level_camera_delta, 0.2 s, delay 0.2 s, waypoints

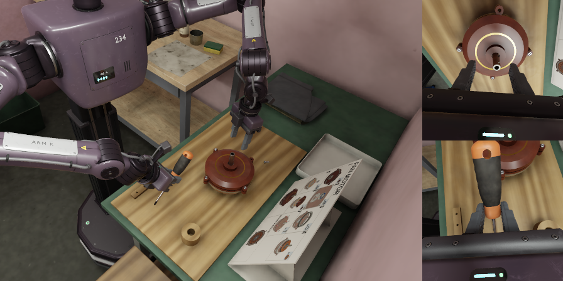R -54 765 573, 47 74 47, 70 1 -71, 26. L 154 730 711, -9 99 -9, 49 -3 -87, 55. Base. Camera 924, 6 72 69, 100 -8 0

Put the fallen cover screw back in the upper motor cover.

R499500500500501499474 L570561533518514466500 B500500500
